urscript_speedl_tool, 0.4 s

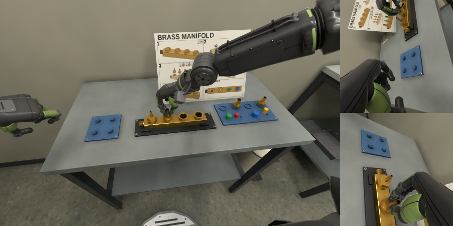R -8 383 360, 1 100 -1, -87 1 50, 4, tips 14 36 124, 24 53 125, 6 55 125, -10 43 56, -22 42 51. L -368 325 246, -23 93 29, -80 0 -61, 22, tips 17 -21 106, 17 -73 107, 6 -43 74, -10 -40 66, -21 -39 60. Base. Head -7 47. Camera 1347, 0 74 68, 100 0 0

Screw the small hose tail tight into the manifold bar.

speedl(in_tool([0.001, -0.003, 0.001, 0.01, 0.02, 0.81]), a=5) # right
rq_move(255) # right
set_thumb([0.003, 0.000, 0.000]) # right
set_index([-0.001, 0.003, 0.002]) # right
set_middle([0.000, 0.000, -0.002]) # right
set_ring([0.000, 0.000, 0.000]) # right
set_little([0.000, 0.000, 0.000]) # right
speedl(in_tool([0.000, 0.001, 0.001, 0.00, 0.00, 0.00]), a=5) # left
rq_move(197) # left
set_thumb([0.000, 0.000, 0.000]) # left
set_index([0.000, 0.000, 0.000]) # left
set_middle([0.000, 0.000, 0.000]) # left
set_ring([0.000, 0.000, 0.000]) # left
set_little([0.000, 0.000, 0.000]) # left
set_base([0.000, 0.000, 0.000])
set_head([0.00, 0.00])
